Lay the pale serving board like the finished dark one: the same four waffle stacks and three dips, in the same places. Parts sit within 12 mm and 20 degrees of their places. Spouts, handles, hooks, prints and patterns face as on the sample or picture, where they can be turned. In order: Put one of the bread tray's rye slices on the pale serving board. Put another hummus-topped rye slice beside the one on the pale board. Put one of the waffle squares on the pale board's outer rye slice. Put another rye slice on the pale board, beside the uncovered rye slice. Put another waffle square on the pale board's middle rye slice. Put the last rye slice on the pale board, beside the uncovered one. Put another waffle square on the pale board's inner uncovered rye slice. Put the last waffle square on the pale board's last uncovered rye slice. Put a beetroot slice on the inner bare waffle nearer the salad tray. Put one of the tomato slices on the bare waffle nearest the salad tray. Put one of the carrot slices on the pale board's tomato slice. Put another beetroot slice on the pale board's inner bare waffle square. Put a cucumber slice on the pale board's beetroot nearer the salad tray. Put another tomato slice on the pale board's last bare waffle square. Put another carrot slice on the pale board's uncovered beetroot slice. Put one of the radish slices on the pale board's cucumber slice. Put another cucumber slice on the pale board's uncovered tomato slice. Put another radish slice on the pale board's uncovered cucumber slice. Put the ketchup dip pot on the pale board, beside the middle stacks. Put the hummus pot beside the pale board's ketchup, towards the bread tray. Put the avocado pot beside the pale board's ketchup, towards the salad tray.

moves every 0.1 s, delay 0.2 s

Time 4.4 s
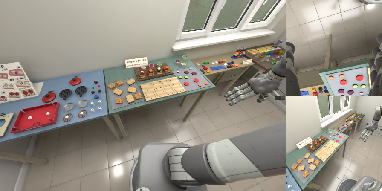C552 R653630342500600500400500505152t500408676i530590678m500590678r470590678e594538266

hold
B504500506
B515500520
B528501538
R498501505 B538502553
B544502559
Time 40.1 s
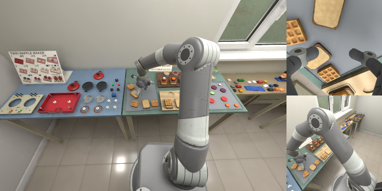C552 R494674397502600501559498581057t500459665i530623658m500539667r470624657e538551330

R480517508501506500500
R491514504
R497508501501501501500
hold
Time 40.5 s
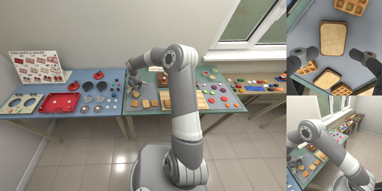C552 R482681402502600501569498572057t500459665i530623659m500539667r470624657e531558335

R500500500500500500500
hold
hold
R500506499
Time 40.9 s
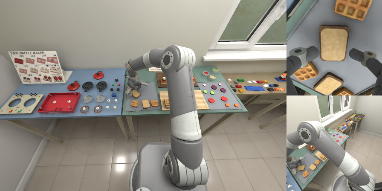C552 R481682403502600501570498571057t500459665i530623659m500539667r470624657e530558336

R500512499
R500513500
R501510500
R501505500
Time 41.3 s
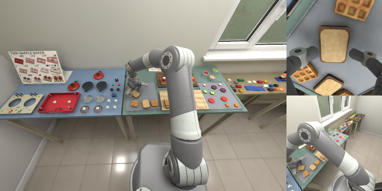C552 R481685402502600501570498572057t500459665i530623659m500539667r470624657e530560337

hold
hold
R500502499t500502498i500502498m500496494
R500504500t500505493m500495493
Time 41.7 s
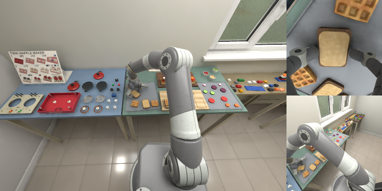C552 R481687402502600501570498572057t500459665i530623659m500539667r470624657e529561338

R500504500
R500502500t500502499m500500501
Rt500500504i500501499m500496501r500497502
Rt500500505i500497503m500495501r500493506
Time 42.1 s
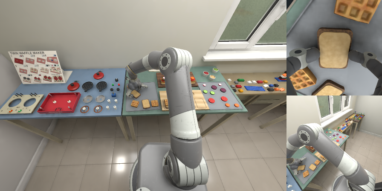C552 R481689402502600501570498572051t500462659i530622659m500536661r470624657e529561338

Rt500501503i500494505m500494498r500492506
Rt500502500i500494505m500494497r500493506
Ri500494504r500492506
Ri500496503r500492505
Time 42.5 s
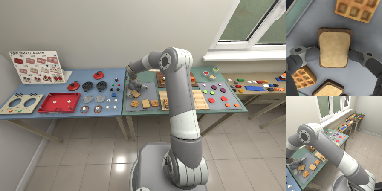C552 R481688403501600501570498572051t500462663i530617664m500535663r470617663e529561338

Ri500497502r500492505
Ri500495503r500492505
hold
R500500500i500496503r500495503
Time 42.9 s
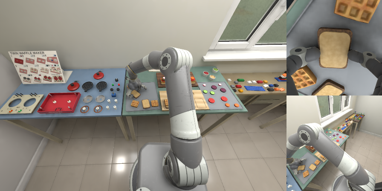C552 R481688402501600501570498572050t500462662i530613667m500535662r470608669e529561338

R500498500i500495503
R500498499t500503499i500496502m500494497
R500498499i500499500
R500497500t500504498i500497501r500497502
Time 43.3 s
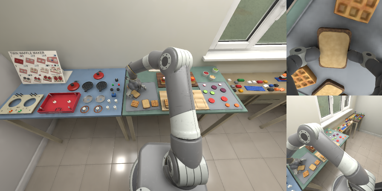C552 R481688402501600501570498572049t500461662i530607671m500534661r470603672e529561338

R500496501t500505497i500494503m500494498r500495503
R500492500t500505496i500493504r500494503
R502487499i500493504m500494498
R509479498500501500500
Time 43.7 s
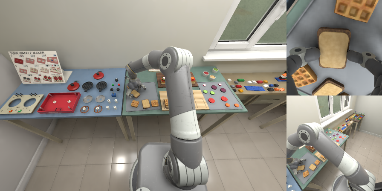C552 R481686402502600501570498572048t500462661i530601673m500533661r470599674e530560337

R519473496500503500500
R533475493500507500500i500498501r500498501
R545481489500509500500e526477481
R552489488500510500500
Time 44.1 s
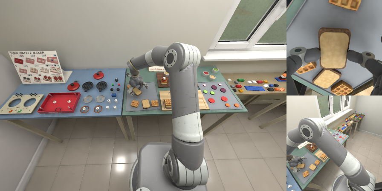C552 R487677401502600502572498569047t500463659i530597676m500533661r470597675e532555333

R553494488500510500500
R552497488499510500500
R552499488499510499500
R553500488500510499500
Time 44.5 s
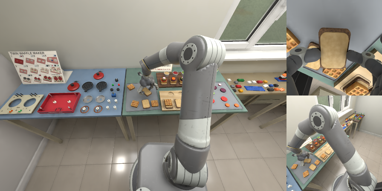C552 R512673395502600502583498556046t500463659i530596676m500532661r470595676e545544322

R552500488500510500500
R553499488500510500500e521493486
R553500488499510499500m500494498e520494486
R553500488499510499500e517495487
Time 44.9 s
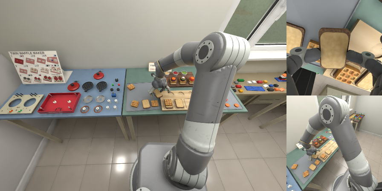C552 R536673389502600502591497542046t500463659i530596676m500532660r470595676e554540315

R552500488500510499500e516495487
R552500487500510499500
R553500488500510499500
R553500488500510500500
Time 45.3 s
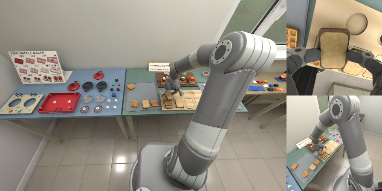C552 R556673384503600501595497530046t500463659i530596676m500532660r470595676e559538311

R553500488500510500500
R553501488500510499500
R550504488499510499500
R543510490500509499500t500504499m500494497
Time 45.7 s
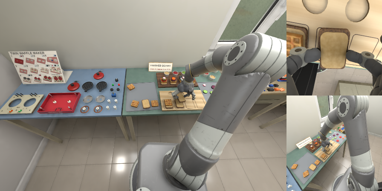C552 R579673379503600501599497515045t500463659i530596676m500532660r470595676e566537306

R535515492500507499500e519509502
R520515495e515509504
R508512498500501500500e507506504
R501507500e501503503
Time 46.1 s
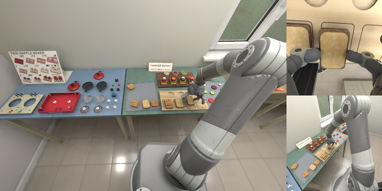C552 R597678374504600500600496503045t500463659i530596676m500531660r470595676e573540306

hold
hold
hold
R500505500
R500509500t500503499i500502499m500495498r500502499
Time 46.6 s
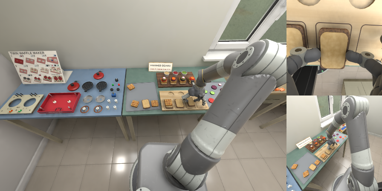C552 R598680374504600500600496502045t500463659i530596676m500531660r470595676e575542307

R500510500i500504498m500496498r500504498
R500508500i500506497r500506497
R500504500i500507496m500497499r500507496
Rt500502499i500506496r500507496
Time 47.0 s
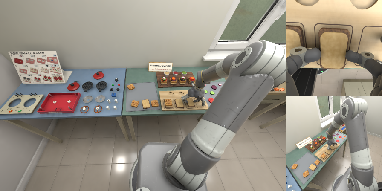C552 R598684374504600500600496502045t500463659i530598675m500531660r470597675e576543309

Ri500506497r500506497
Ri500505497r500505498
Ri500502499m500498499r500502499
R500497500t500501500i500498501m500499500r500498501
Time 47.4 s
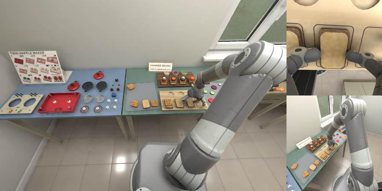C552 R598685374504600500600496502045t500463659i530604671m500531660r470604671e576544309

R500494500t500499501i500497502m500501500r500496501
R500495500t500498504m500502500
Rt500497505i500498501m500504502
Rt500498504i500508494m500506507r500509495
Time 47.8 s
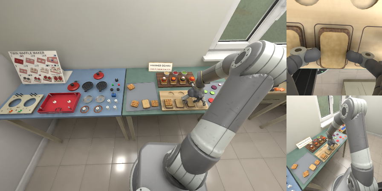C552 R598683374504600500600496502046t500463659i530605671m500532660r470604671e576543308

Ri500514490m500506507r500515491
Rt500499501i500516489r500513492
R500498500t500498502i500513491m500503504r500511492
R500494500t500496505i500508494m500503505r500509493
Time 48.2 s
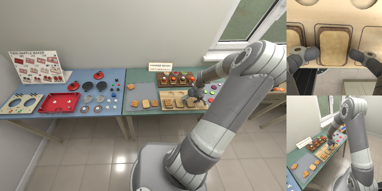C552 R598683374504600500600496502055t500460664i530613666m500539666r470613666e576543308

R498488499500499500500t500497504i500504496
R489481499500494500500
R478476500500487500500i500503497
R463481501500477500500i500503497r500501499
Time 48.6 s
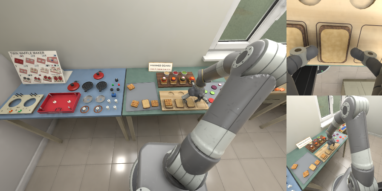C552 R596678374504600500600496506063t500456669i530620661m500542671r470623658e573540305

R451489501500469500500i500503497
R446496501499466501500t500499500i500503497e490493496
R445499500499466501500t500499500i500503497e492496499
R446500500500466501500i500503497e491498501
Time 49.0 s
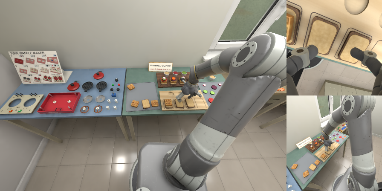C552 R579672374504600502591496541063t500456669i530619662m500542672r470624657e568536302

R445500501500466501500e491499503
R445500501499467501500i500503497e492500506
R446501501499467500500e492502508
R446502501500466500500i500505496e493504510
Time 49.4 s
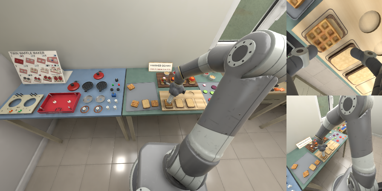C552 R555672375502600503558497582063t500456669i530617664m500542672r470624657e564534302

R447503500500467501500
R455509500500472501500
R465515501500479501500i500505496
R479515501500487501500i500505496
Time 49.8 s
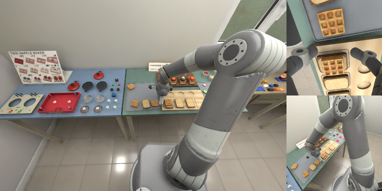C552 R532673376501600503511497599063t500456669i530619662m500542672r470624657e561536307

R492512500500495500500
R499507499500499500500
Ri500502498
hold
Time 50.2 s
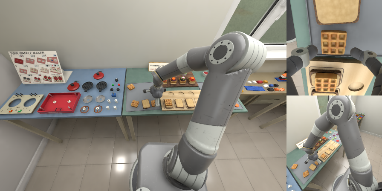C552 R524679376500600503494497600063t500456669i530623658m500542672r470624657e559540314

hold
R500500500
R500501500
R500506500
R500511500499500500500
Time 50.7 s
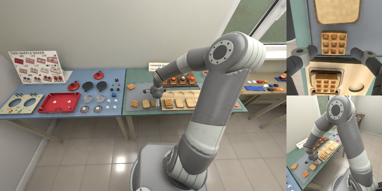C552 R524680376500600503494497600063t500456669i530623659m500542672r470624657e559540314

R500513500499499500500
R500512500
R500510500
R500508500
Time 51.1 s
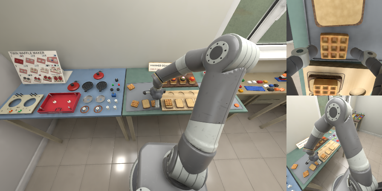C552 R524684376500600502493498600063t500456669i530623659m500542672r470624657e559542317

R500505500
hold
hold
hold
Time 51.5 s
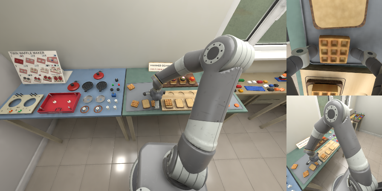C552 R524687376500600502493498600063t500456669i530623659m500542672r470624657e559544319

R500501500t500502498i500502498m500496494
R500502500t500509491m500488488
R500502500t500512489
R500502500t500509493m500498499
R500502500t500503502i500501499m500499503r500497502
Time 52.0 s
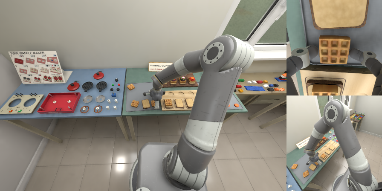C552 R524688376500600502493498600056t500458667i530622659m500537666r470624657e559544319

Rt500498506i500497502m500497503r500493506
Rt500497505i500495504m500493498r500492506
Rt500499501i500495504m500493497r500493506
Rt500502499i500498502r500492506
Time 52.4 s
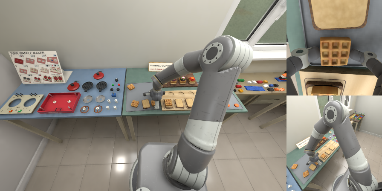C552 R524688376500600502493498600053t500462664i530620661m500538666r470622659e558544320

Rt500503497m500496497r500493505
Ri500500499m500497498r500492505
Rr500492505
Rt500503498i500498501r500493504
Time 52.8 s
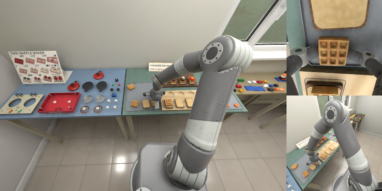C552 R524689376500600502493498600052t500460665i530614666m500535663r470612667e558545320

Ri500493504
Ri500492505m500496498
R500498500
R500496500
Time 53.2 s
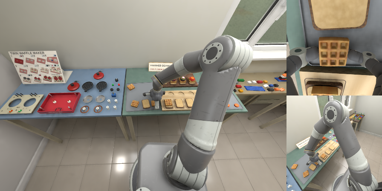C552 R524689376500600502493498600051t500460663i530609669m500535663r470604671e558545320

R501493500
R501489500
R503480500t500504498i500499501m500497498
R508473500
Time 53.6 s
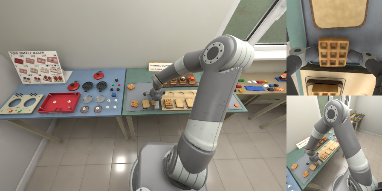C552 R524687376500600502493498600051t500460663i530605671m500534662r470604671e559544319

R522472499e513488478
R536477499499501500500
R546485499499502500500
R548491499
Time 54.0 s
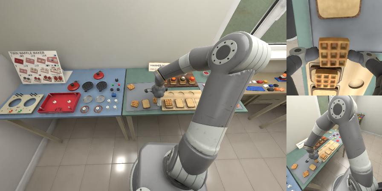C552 R531675375500600502493498600050t500461662i530604672m500535661r470604671e563538309

R549495498500502500500
R550498499
R550501499500501500500
R548505499500502500500
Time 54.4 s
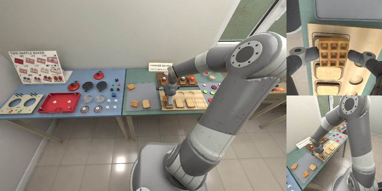C552 R549672375500600502496498600050t500461662i530604672m500534661r470604671e568536303

R540509499e520508498
R530512499
R518512499
R507510500
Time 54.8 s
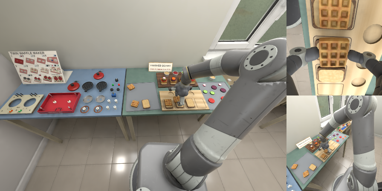C552 R571675374499600502498498600050t500461662i530604672m500534661r470604671e578539300

R501506500
R500502500
hold
hold
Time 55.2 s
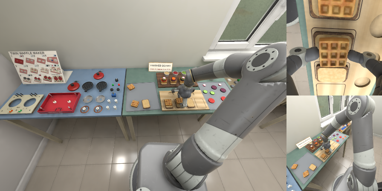C552 R574678374500600502498498600050t500461662i530604672m500534661r470604671e580541301

R500504500
R500509500t500502500i500501499r500501500
R500510500i500502498r500502499
R499508500i500503498m500497500r500503499
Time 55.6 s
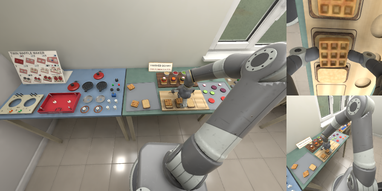C552 R575680374500600502498498600050t500461662i530604672m500534661r470604671e580541303

R500504500i500503498r500503498
Ri500503498m500498500
Rr500502499
hold
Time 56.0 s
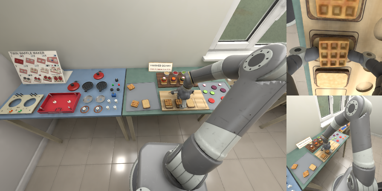C552 R574683374500600502498498600051t500461662i530607670m500535662r470607670e581543304

hold
Rt500501500m500499500r500499500
R500499500t500499501i500499501m500501501
Rm500501502r500499500
Rt500499501
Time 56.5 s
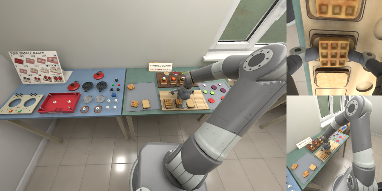C552 R574682374500600502498498600051t500461663i530608669m500535662r470608669e581542304

hold
hold
R500495500t500498502m500501503
R498489500500501500500m500502504
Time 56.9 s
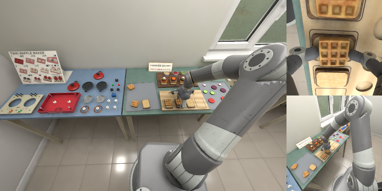C552 R574682374500600502498498600054t500460664i530607670m500537664r470608669e580542304

R492482500500505500500t500499502
R482479500500511500500i500506496r500506497
R466486500500519500500t500500499i500511492r500511493
R453495500499527500500t500501498i500514490m500500499r500512491
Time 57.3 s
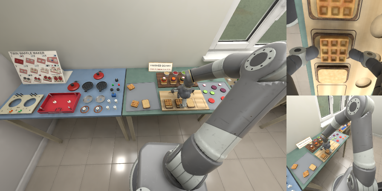C552 R572676374500600502503498600058t500458666i530607670m500539667r470608669e576538301

R447499501499530500500i500511491r500510492
R447500501500531500500i500507494r500507494e473496510
R447500500500531500500i500504497r500505496
R448500501500531500500i500503498
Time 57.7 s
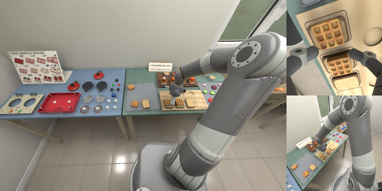C552 R552674374501600501543498590057t500459665i530621660m500539667r470621660e563535305

R447500501501531500500
R447500500501531501500
R448502500500531501500
R450505501500530500500
